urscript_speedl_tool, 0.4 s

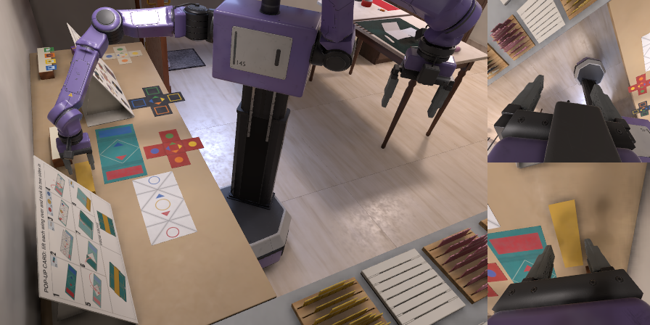R -480 861 860, 0 100 0, -91 0 -41, 59. L 418 422 686, 0 100 0, -96 0 29, 94. Base. Camera 1726, 6 68 73, 100 -8 0

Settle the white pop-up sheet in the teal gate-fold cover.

speedl(in_tool([0.092, -0.181, -0.025, 0.00, 0.00, -1.09]), a=5) # right
rq_move(132) # right
speedl(in_tool([0.000, 0.001, 0.000, 0.00, 0.00, 0.00]), a=5) # left
rq_move(0) # left
set_base([0.000, 0.000, 0.000])
